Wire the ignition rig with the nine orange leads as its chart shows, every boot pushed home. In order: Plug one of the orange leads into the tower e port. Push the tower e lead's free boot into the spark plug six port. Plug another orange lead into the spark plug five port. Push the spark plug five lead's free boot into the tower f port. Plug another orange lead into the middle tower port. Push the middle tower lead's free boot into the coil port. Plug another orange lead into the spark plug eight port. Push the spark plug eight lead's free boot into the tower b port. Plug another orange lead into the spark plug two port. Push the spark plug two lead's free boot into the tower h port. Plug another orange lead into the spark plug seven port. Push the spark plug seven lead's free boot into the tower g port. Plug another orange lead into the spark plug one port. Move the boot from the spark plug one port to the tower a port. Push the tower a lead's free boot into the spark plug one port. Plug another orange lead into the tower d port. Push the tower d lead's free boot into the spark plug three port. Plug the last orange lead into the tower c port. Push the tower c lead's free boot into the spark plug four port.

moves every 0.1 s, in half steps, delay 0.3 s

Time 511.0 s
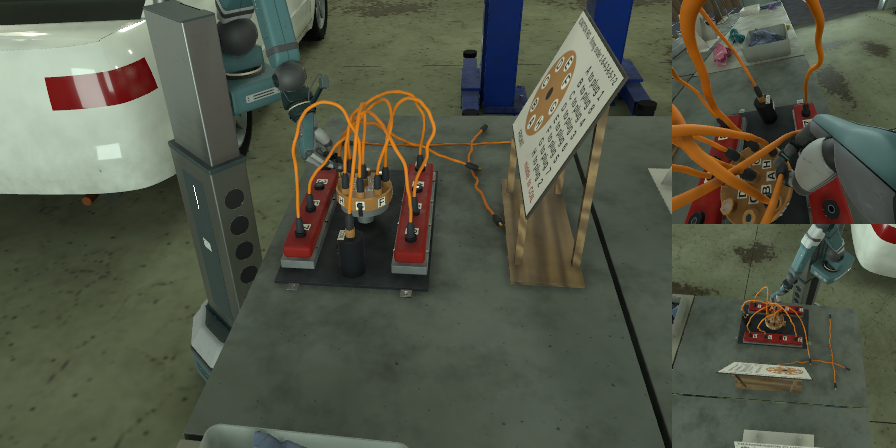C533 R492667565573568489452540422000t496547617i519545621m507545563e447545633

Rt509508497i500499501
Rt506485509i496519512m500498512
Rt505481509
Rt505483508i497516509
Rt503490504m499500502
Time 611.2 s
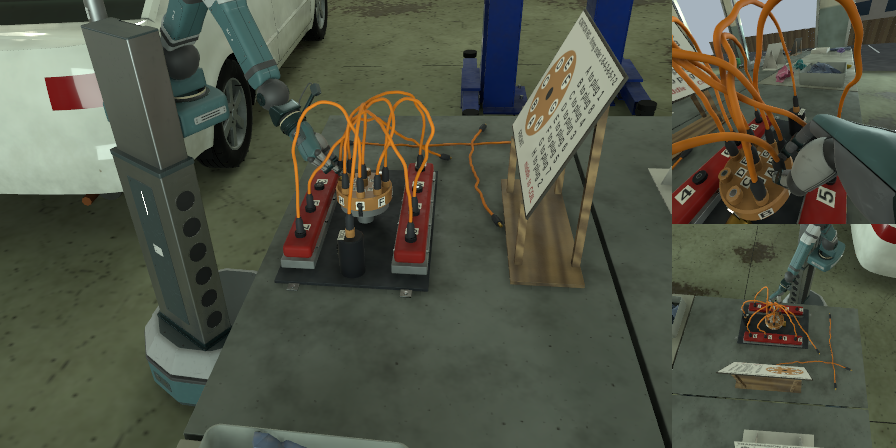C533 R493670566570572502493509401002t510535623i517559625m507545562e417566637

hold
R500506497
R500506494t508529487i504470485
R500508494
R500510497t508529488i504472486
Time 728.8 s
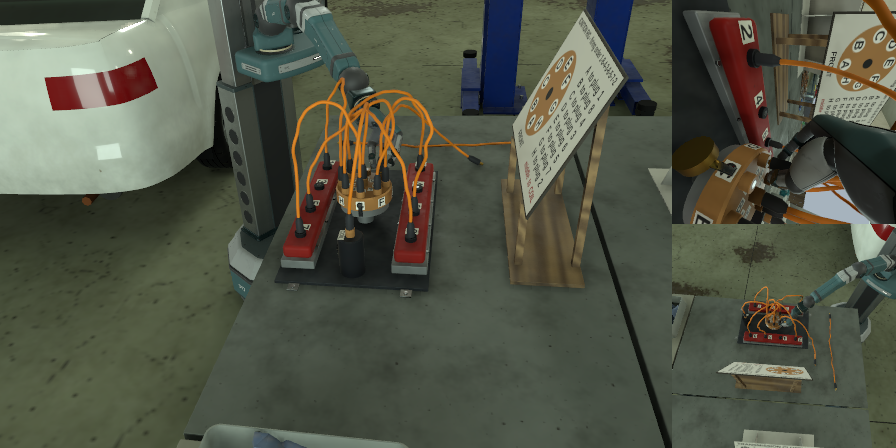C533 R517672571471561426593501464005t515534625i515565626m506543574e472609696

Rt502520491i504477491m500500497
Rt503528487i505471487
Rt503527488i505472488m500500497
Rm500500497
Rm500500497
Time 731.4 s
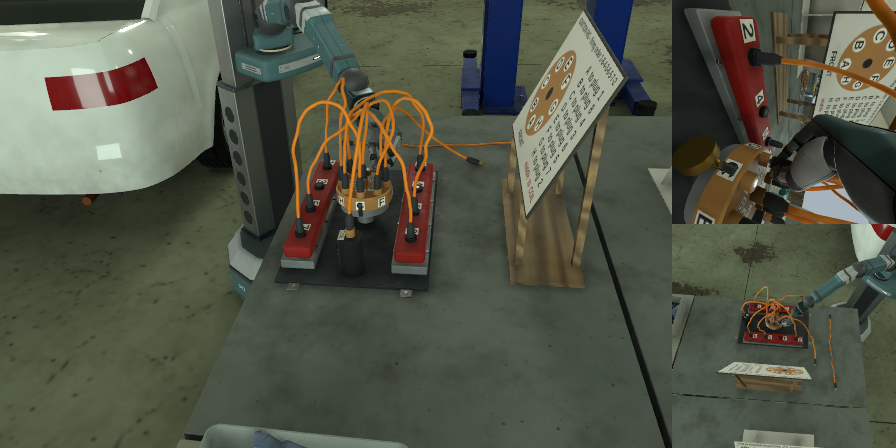C533 R516672571472560425593500464001t515538624i515563625m507545563e472609696

hold
R494524500t505524489
hold
hold
hold
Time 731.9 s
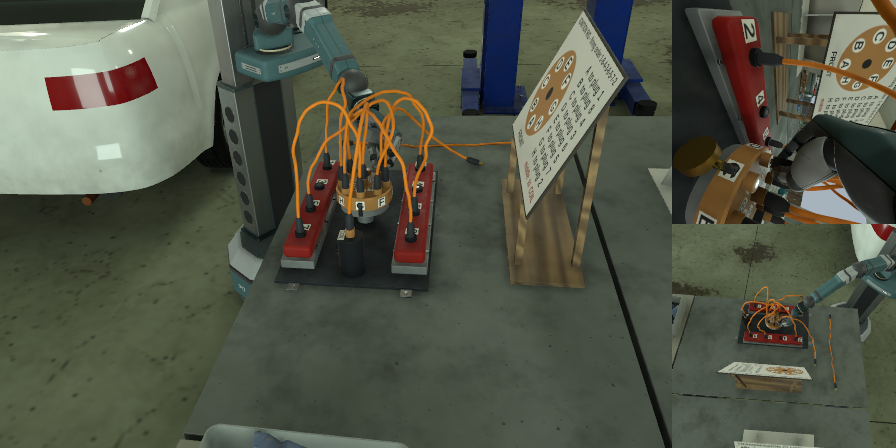C533 R516673572472560425593499464000t514539623i515564625m507545563e472610696

hold
R494526500
hold
R493528502
hold
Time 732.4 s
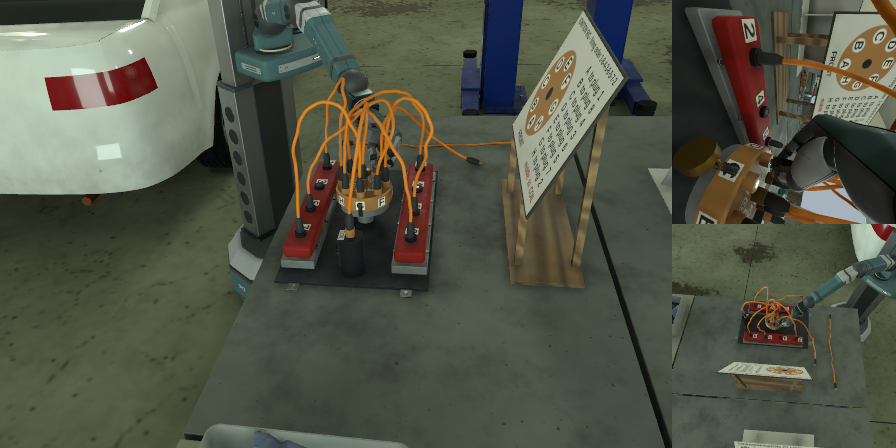C533 R516673571472560425593499464000t513539623i515564625m507545563e472610696

hold
R494526500
hold
hold
hold
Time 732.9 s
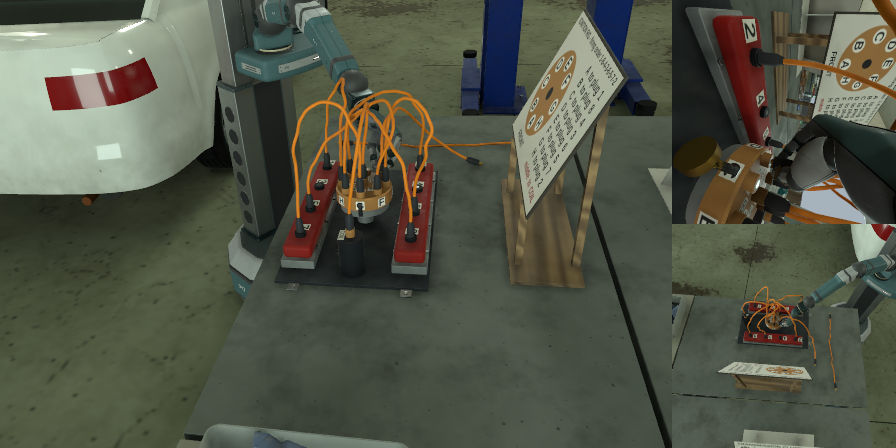C533 R516673572472559425593499464000t513539623i515564625m507545563e472610696

R494520500
R496512499
R496508499
R496506499
R497504500
R497504500t503525489
R497504500
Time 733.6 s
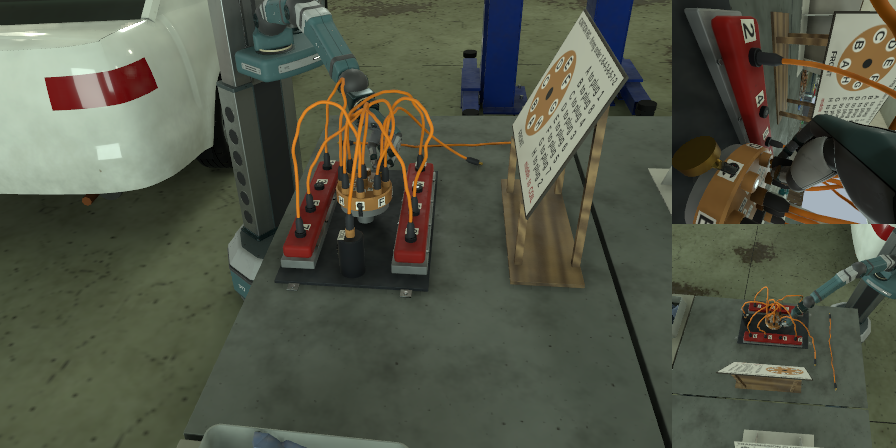C533 R516672571472560425593500464000t514539623i515564625m507545563e471610696

hold
hold
R494502497
R493502496
R491504498
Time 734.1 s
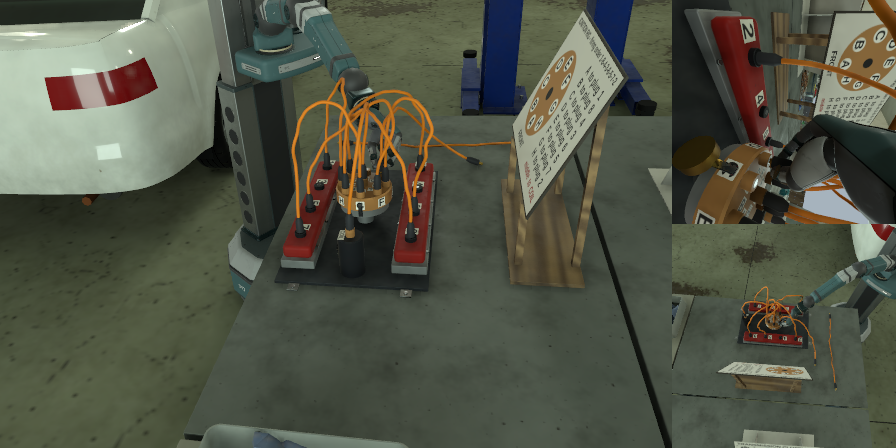C533 R516672571471561426593500464000t515539623i515564625m507545563e471610696

R493508499
R493510499
R493514499
R493518499
R493522499
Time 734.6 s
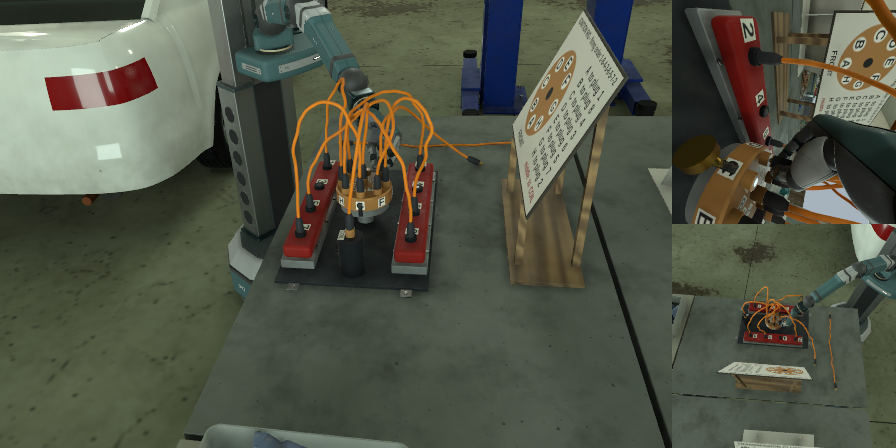C533 R516672571471560426593500464000t515539623i515564625m507545563e471610696

R493524499
R493526499
hold
hold
hold
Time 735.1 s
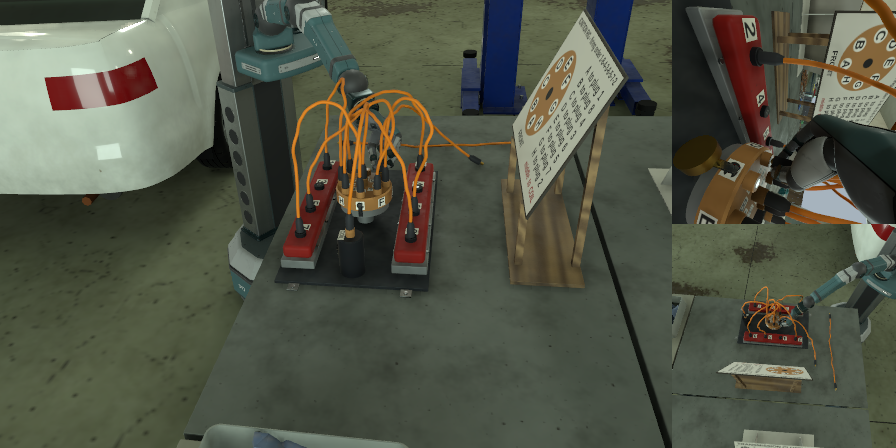C533 R516673571472560425593500464000t514539623i515564625m507545563e471610696

hold
R492524500
R490526499
hold
R491526498
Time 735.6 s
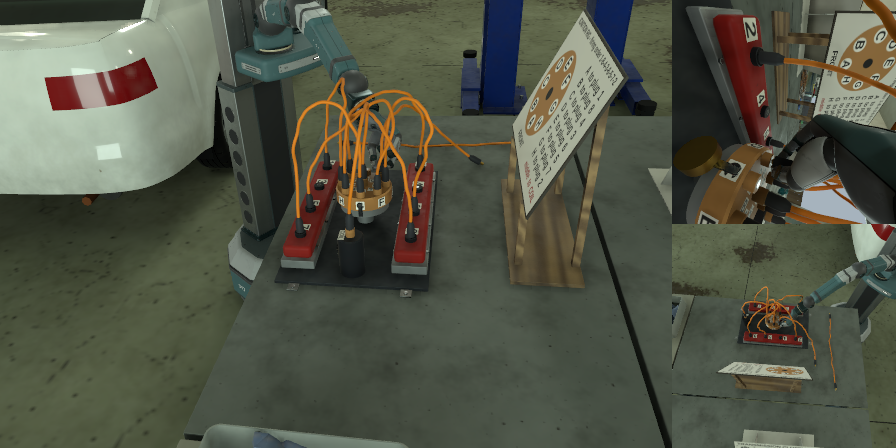C533 R516673571472560425593499464000t513539623i515564625m507545563e471610696

hold
hold
R492526500
hold
hold
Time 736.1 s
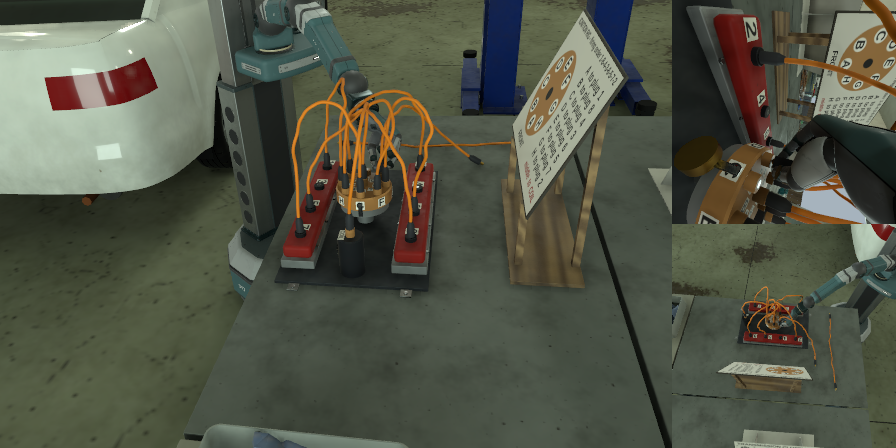C533 R516673571472560425593499464000t512540623i515564625m507545563e471611695

hold
hold
R493512499t505520491i505474490
R493506499t502509497i502489497
Rt499499500i499501500
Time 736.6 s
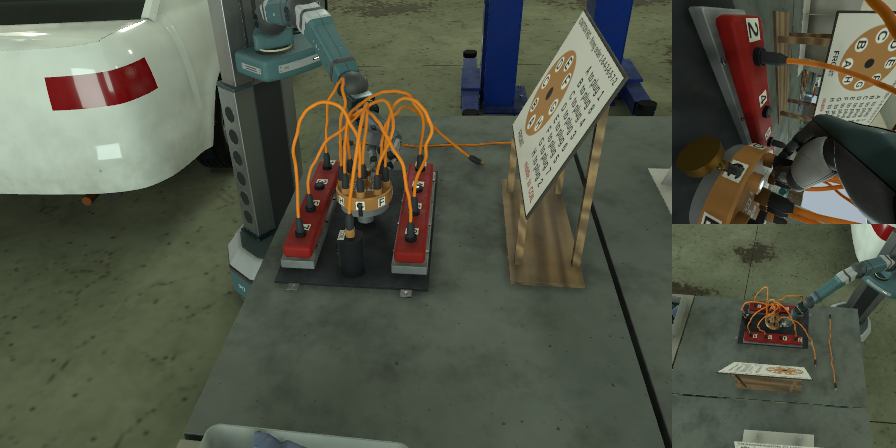C533 R516674571472560425593499464000t513540623i515564626m507545563e471611695

Rt498497500i498502500
Rt499495500i499504500
Rt501488500i500504499m500499504
R497500500500500500500t501489501i499504499m500498507
Rm500498508
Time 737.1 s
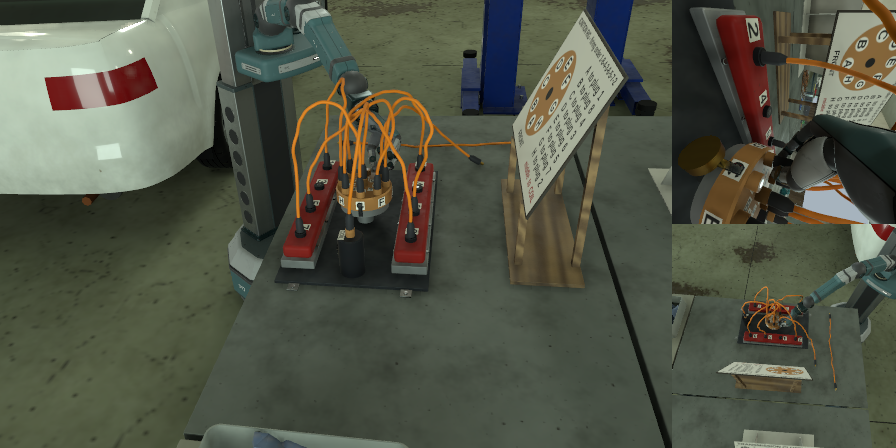C533 R516674571471560426593500464003t513539623i515568626m507545563e471610695

Rt501496501i500499500m500500506
Ri500496500m500501505
R499498501t501498500m500500502
R500494508i500498500m500500502
R504486520
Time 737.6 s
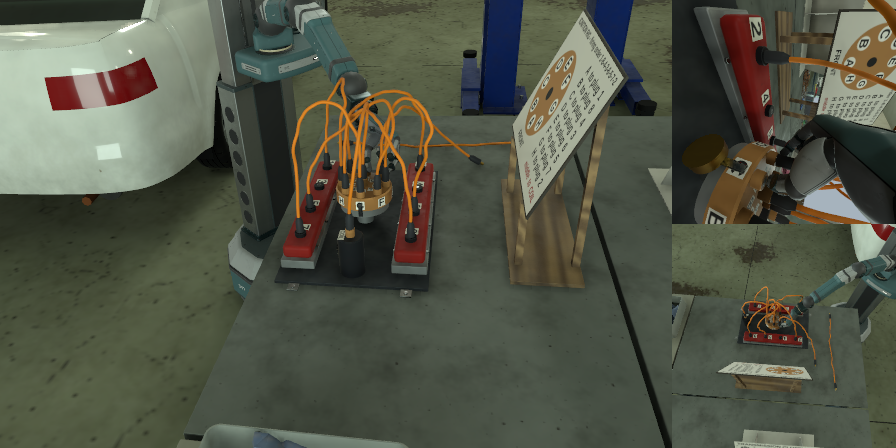C533 R515675571471561426593501464016t514526624i515572625m507543571e471610695

R506474535501498499500i501498500
R508466551503498497500i501497500
R509460567505500494500i500498500
R510458582509502490500
R512458597515504484500
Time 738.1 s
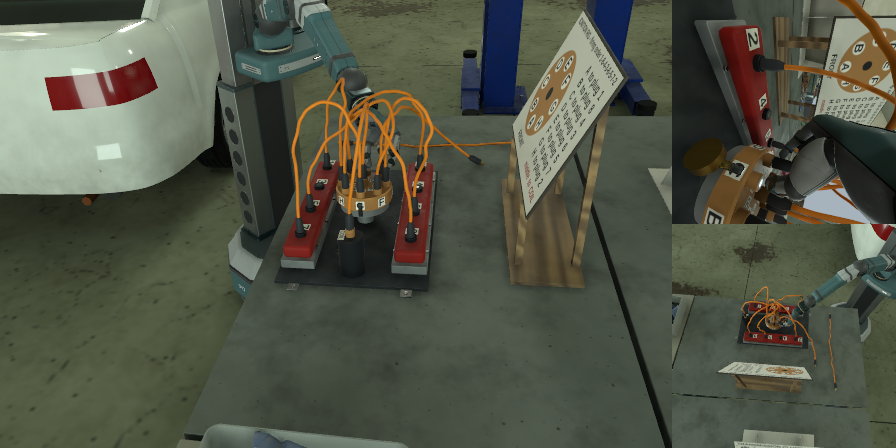C533 R516671576472561426594500465017t515525624i515570626m507543574e471600699

R517460610520508481500
R526470618528514472500
R534480614534518466500
R551494608539524460500
R565506599543528458500
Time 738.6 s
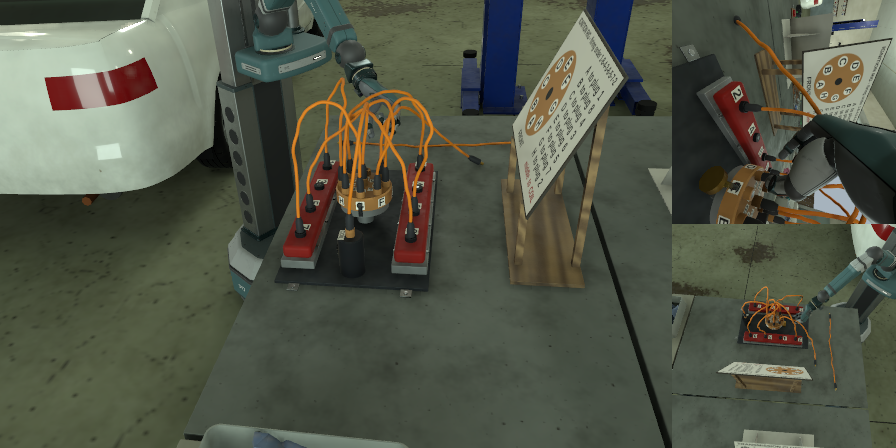C533 R519662598477570432592493462016t515525624i515569626m507543574e470581711

R578518581544530457500
R590528565544532457500
R599536546544536457500
R602540530543536458500
R604546510540538461500
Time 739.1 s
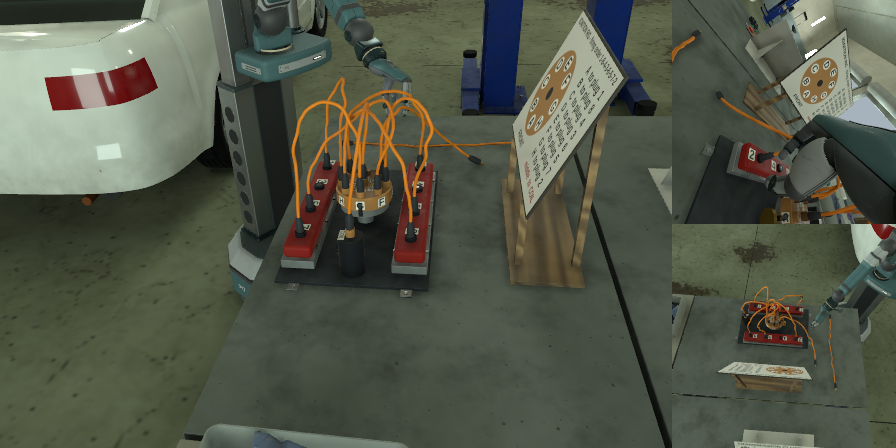C533 R536663627498594467574479436016t515525624i515569626m507543574e473571722

R602552495539540463500
R592554478532536467500
R580550467524530473500
R562544464516522482500
R543538464509514487500
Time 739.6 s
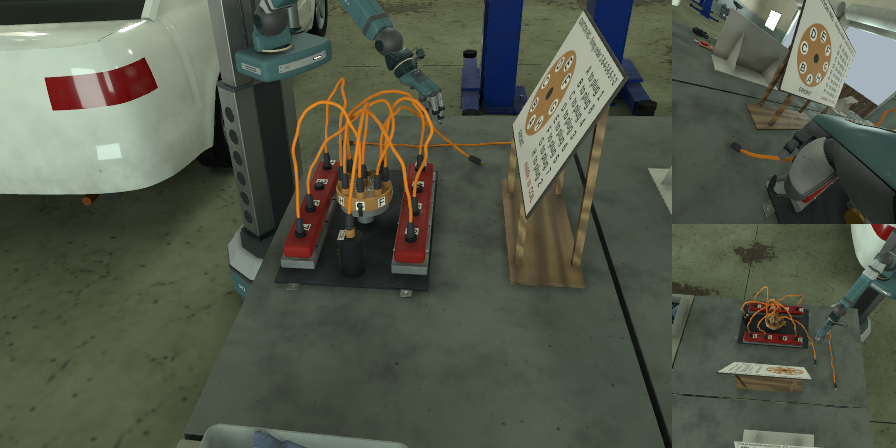C533 R563674632527596499540488409016t515525624i515569626m507543574e486588716

R528528469504508493500
R517520478
R509510487
hold
hold
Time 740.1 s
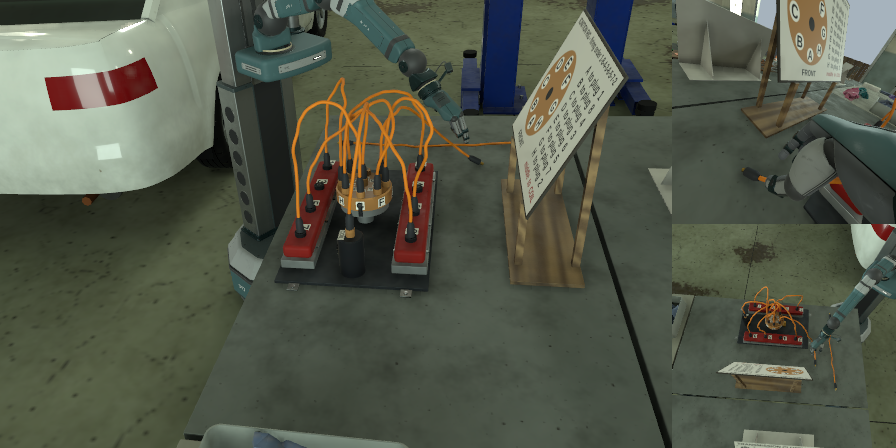C533 R576684624538592505525495403016t515525624i515569626m507543574e492604710

hold
hold
hold
hold
hold
hold
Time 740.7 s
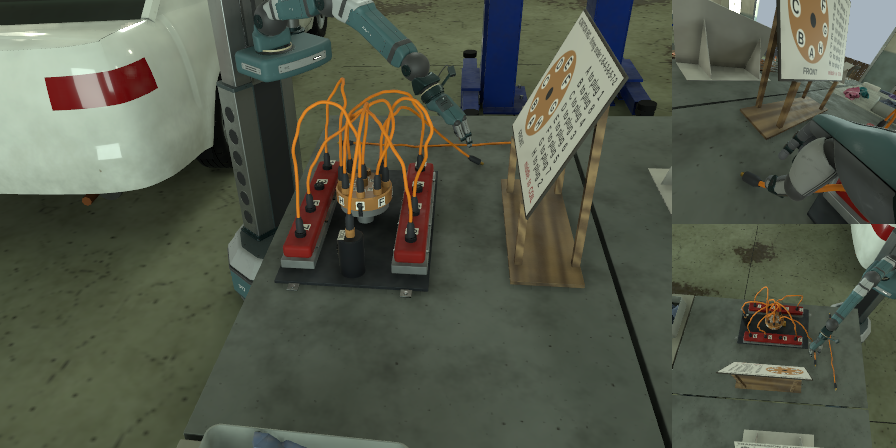C533 R577685622539592505525494403016t515525624i515569626m507543574e493607710

R499500499
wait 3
R509508502503504494500
R519520506507510490500
R526536510509514484500
R532548512512516481500
R529554510509514484500
R520556505507508490500
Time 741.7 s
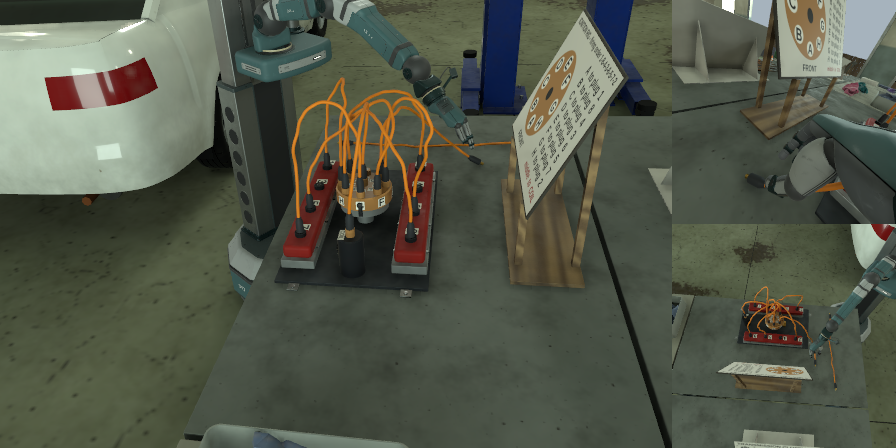C533 R580689623545589506519497402016t515525624i515569626m507543574e494611710

R511546502
R504534501
R495516509499498501500
R487506518497494506500
R477498528496490510500
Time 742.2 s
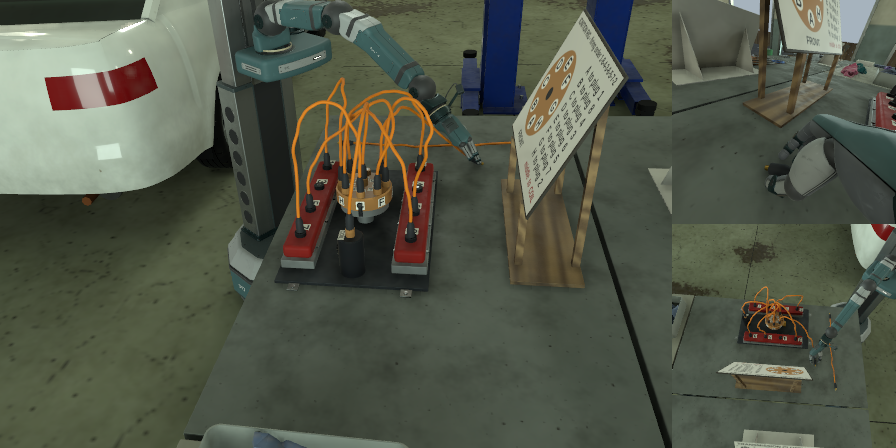C533 R585701625552585507512500401016t515525624i515569626m507543574e497622709

R469498534496488513500
R467498537495486514500
R464498537497486516500
R464498537497486516500
R464498535497486516500
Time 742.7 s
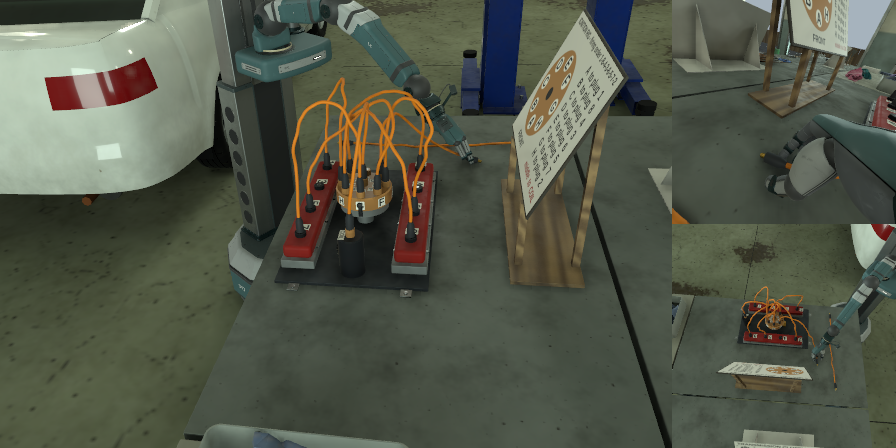C533 R579702632544589508521498402016t515525624i515569626m507543574e496611711

R462500533497486516500
R461500532498486514500
R461498532496488513500
R462498528496488513500
R466500523498490511500
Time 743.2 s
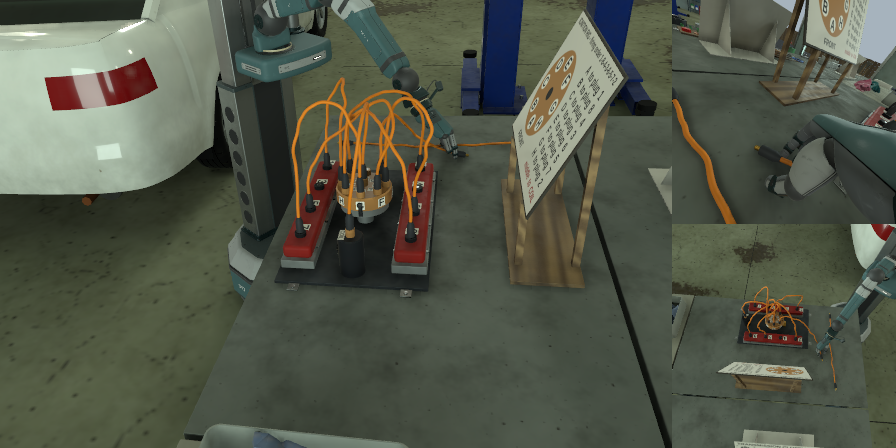C533 R568702641531595509533499406016t515525624i515569626m507543574e493599714

R474498517499492510500
R486488506
R496478499
R497462492
R491452489500502500500
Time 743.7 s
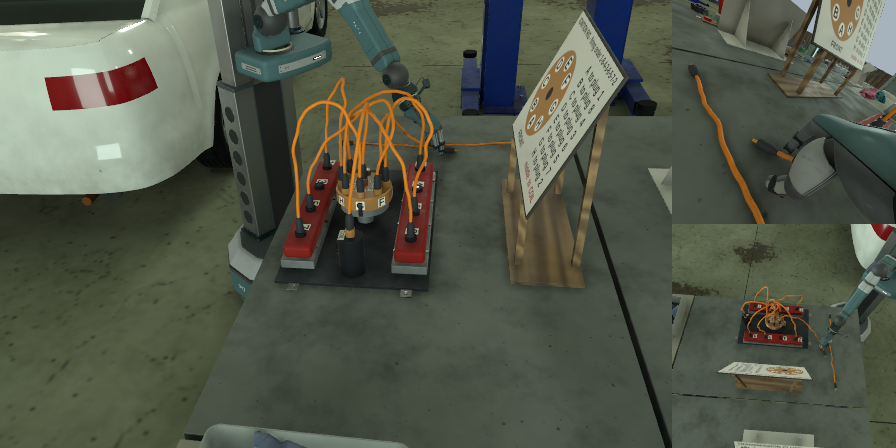C533 R561701646522597509541500409016t515525624i515569626m507543574e490592715

R482448487500504500500
R477450487501504501500
R479462487501504501500
R482476490
R490490493500502500500
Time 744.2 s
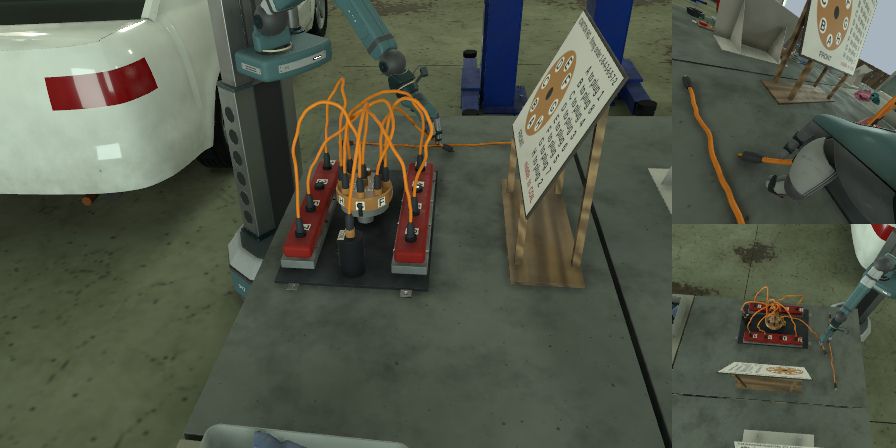C533 R558690644522597509539500408016t515525624i515569626m507543574e487587717

R496496496
hold
hold
hold
hold
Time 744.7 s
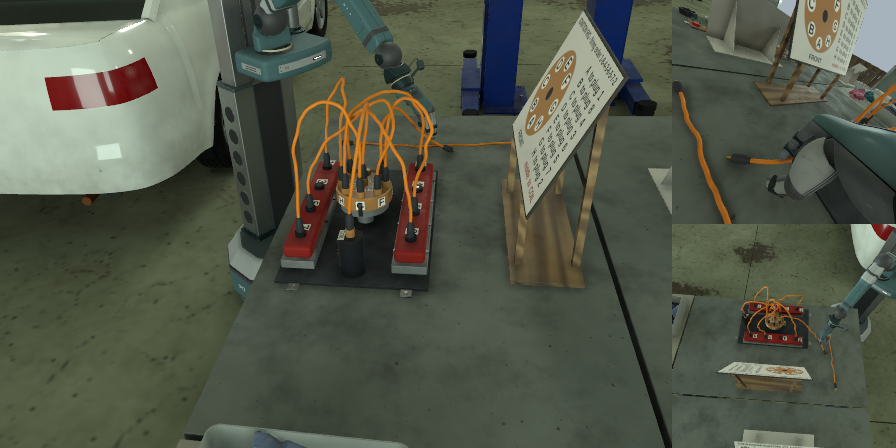C533 R555686642522597509537500407016t515525624i515569626m507543574e484584718

R509504502500498500500
R520510505500496500500
R534518507501494501500
R543526509500492503500
R550534510500490503500
R552540511500492503500
R537546509500494500500
